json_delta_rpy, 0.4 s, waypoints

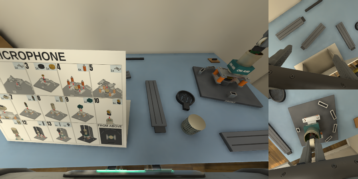R 458 -475 223, -5 1 -100, 97 -25 -5, 9. L 464 197 361, 18 -18 -97, -71 -70 0, 110. Base. Head 0 50. Camera 117 0 363, 64 0 -77, 0 -100 0

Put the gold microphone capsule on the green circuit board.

{"right": {"position": {"x": 0.2, "y": -0.8, "z": -2.0}, "rotation": {"roll": 0.0, "pitch": 0.5, "yaw": 0.0}, "grip": 0.22}, "left": {"position": {"x": 0.2, "y": -0.1, "z": -0.1}}}
